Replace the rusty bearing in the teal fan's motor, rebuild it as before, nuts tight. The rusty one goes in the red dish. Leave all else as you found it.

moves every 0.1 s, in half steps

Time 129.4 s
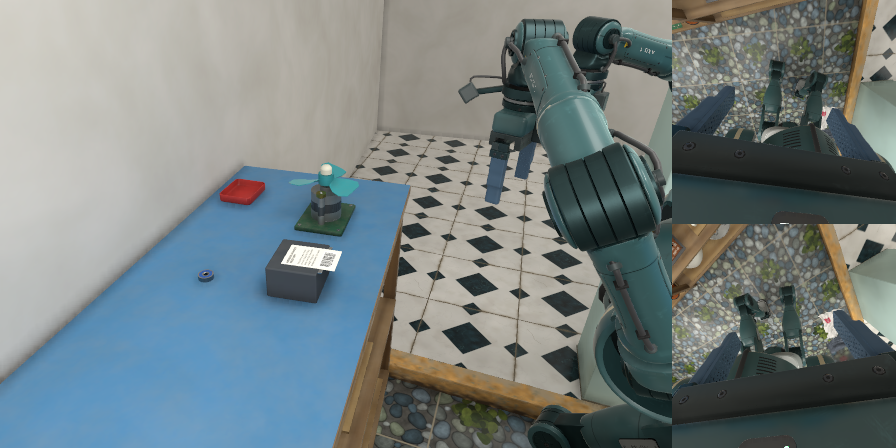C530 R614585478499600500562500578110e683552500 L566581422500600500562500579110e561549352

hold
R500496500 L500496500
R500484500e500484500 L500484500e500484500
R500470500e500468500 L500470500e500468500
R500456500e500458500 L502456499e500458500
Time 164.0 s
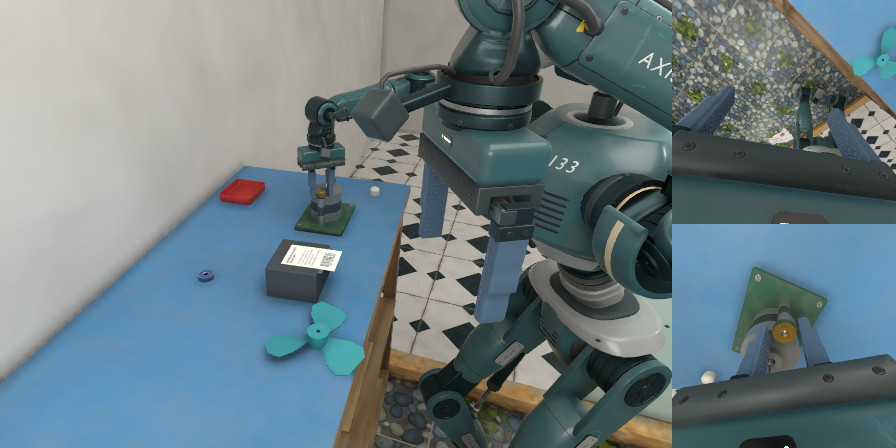C530 R489635526499600500407499463035e552576566 L525559332500600500480500598110e592537328

R500500500500614500465
R500498500500576500500
R500500500500526500500
R502500499500460500500
R502500499500406500500
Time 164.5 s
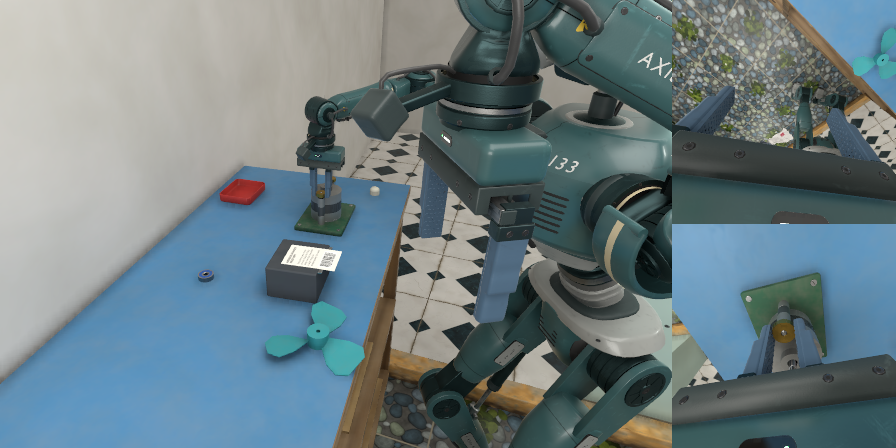C530 R489635526499600500402499517024e552575566 L525559332500600500480500598110e592537328

R502500499500380500500
R502500499500374500500
R502500499500376500500e499496498
R502500499500376500500
R502500499500376500500
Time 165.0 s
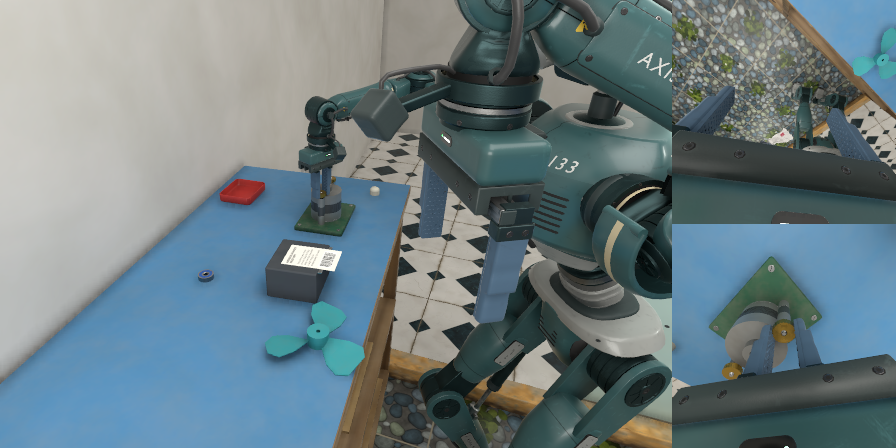C530 R489635526499600500439499420024e553575566 L525559332500600500480500598110e592537328

R503500500500374500500
R503500500500374500500
R503500500500376500500e499496498
R502500499502376499500
R502500499502376499500
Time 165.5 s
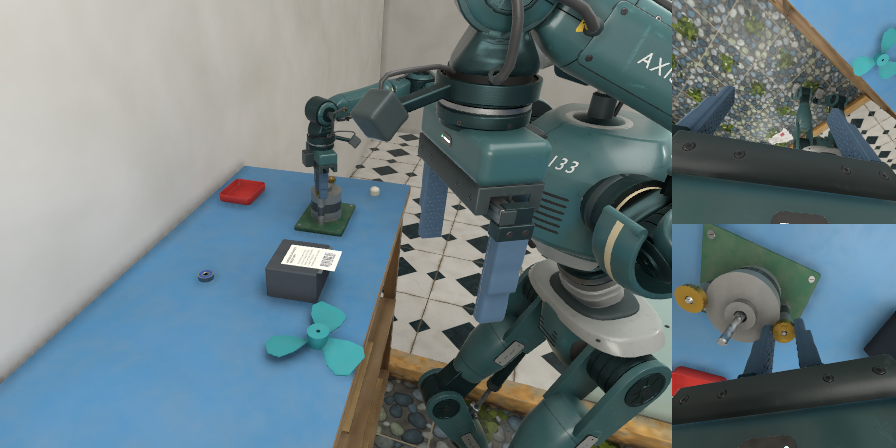C530 R489635526499600500546500411024e553575566 L525559332500600500480500598110e592537328

R503500500500376500500
R503500500500376500500
R503500500500376500500e500500500
R503500500500376500500
R502500499500376500500
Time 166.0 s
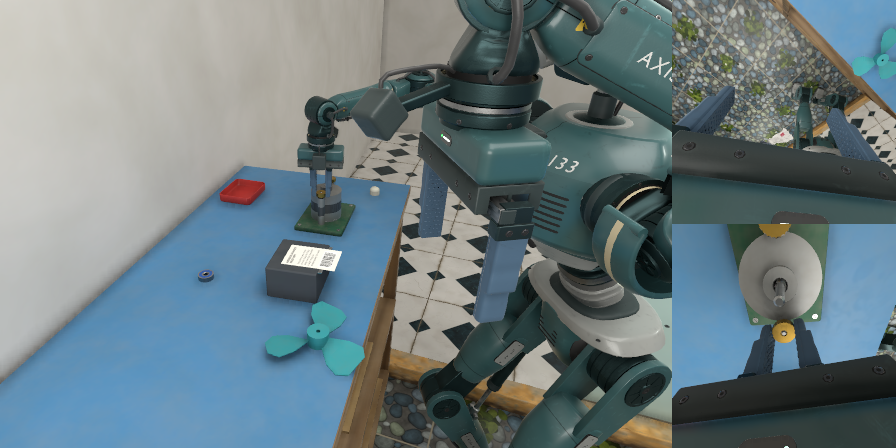C530 R489635526499600500600501491024e553576567 L525559332500600500480500598110e592537328

R503500500500376500500
R503500500500376500500e499496498
R503500500500376500500
R502500499500376500500
R502500499500376500500
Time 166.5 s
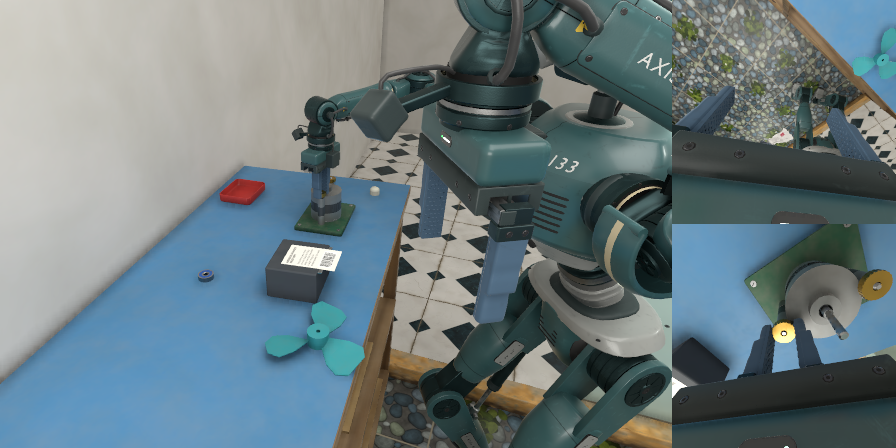C530 R489635526500600500541500591024e552576566 L525559332500600500480500598110e592537328

R502500499500376500500
R503500500500384500500e499496498
R503500500500426500500
R502500499500470500500
hold
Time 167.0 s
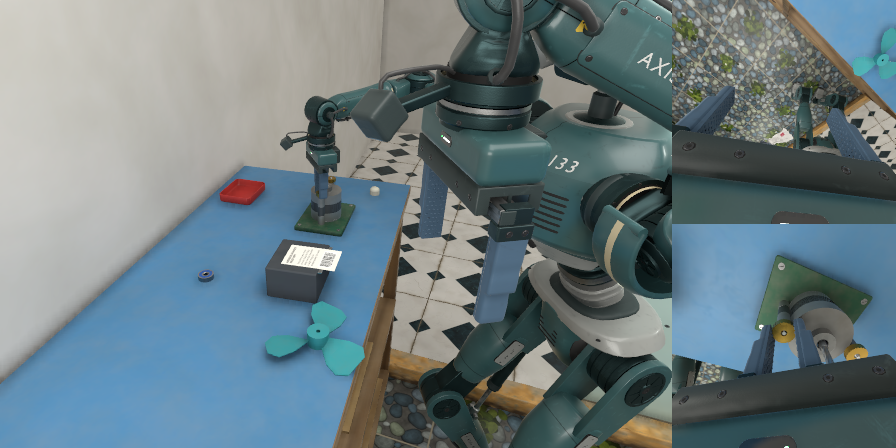C530 R489635526499600500466500594024e552576566 L525559332500600500480500598110e592537328

hold
R502500499500550500511
R502500499500600500500
R501500502500622500500
R498500501500622500500
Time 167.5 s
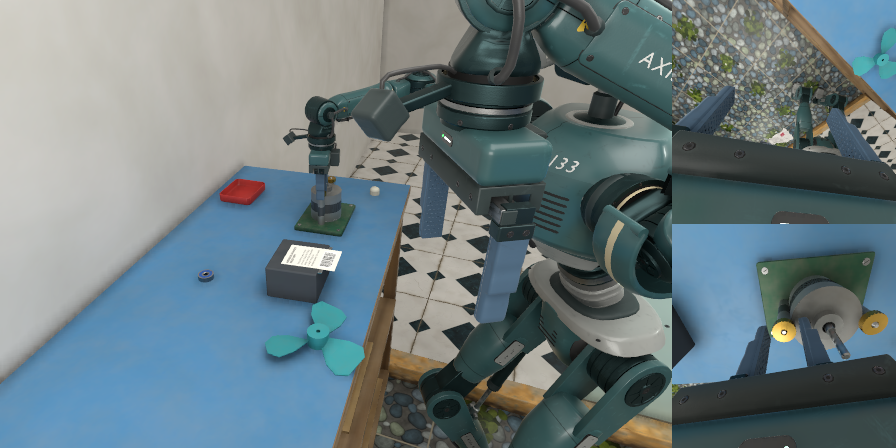C530 R489635526500600500521500598035e553576566 L525559332500600500480500598110e592537328

R500500500500622500500e499496498
R500500500500622500500
R500500500500624500500
R500500500500624500500
R500500500500622500500e499494498
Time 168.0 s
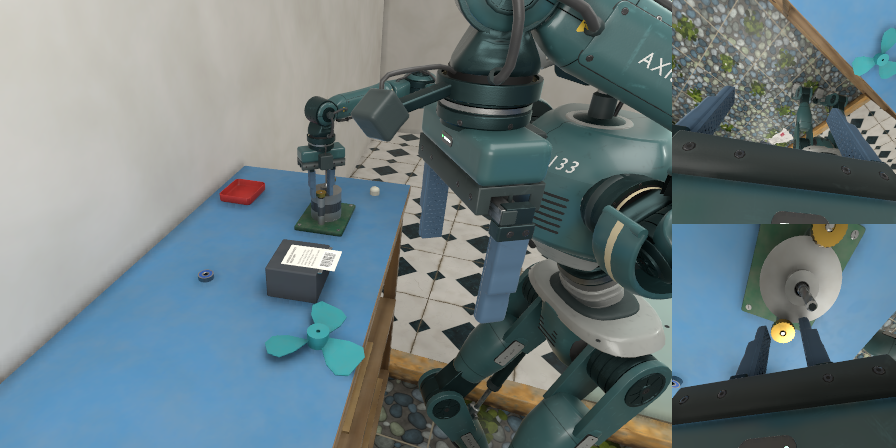C530 R489635526500600500597500524035e552576566 L525559332500600500480500598110e592537328

R500500500500622500500
R500500500500622500500
R500500500500622500500
R498500501501622502500
R500500500500622500500e499494498
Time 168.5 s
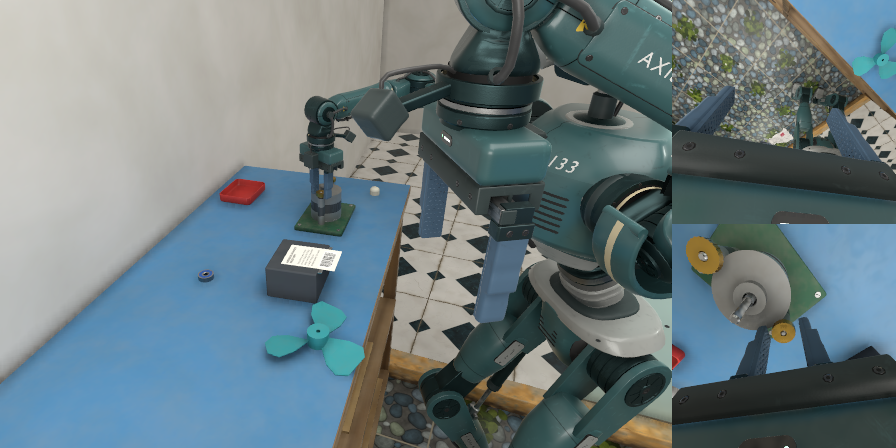C530 R489635526499600500565500424035e552576566 L525559332500600500480500598110e592537328

R500500500500622500500
R500498500500622500500
R500500500500624500500
R500502500500624500500
R500500500500622500500
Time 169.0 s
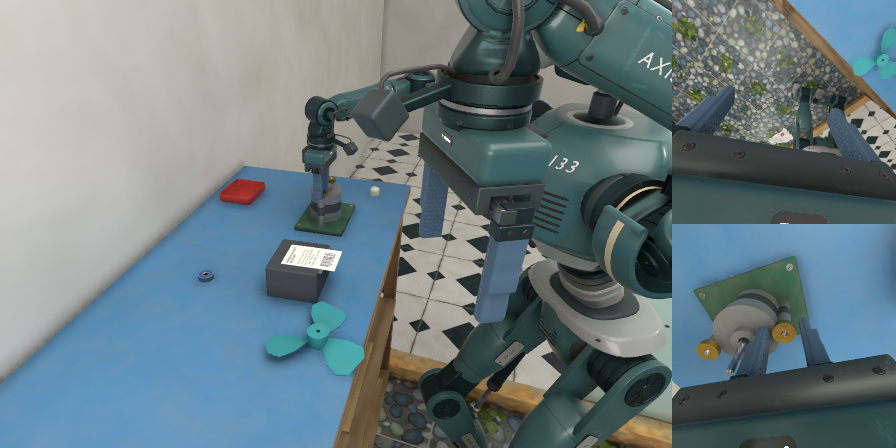C530 R489635526499600500459499409035e553576566 L525559332500600500480500598110e592537328

R500500500500622500500e499494498
R500500500500622500500
R500500500500622500500
R500500500500622500500
R500500500500614500465
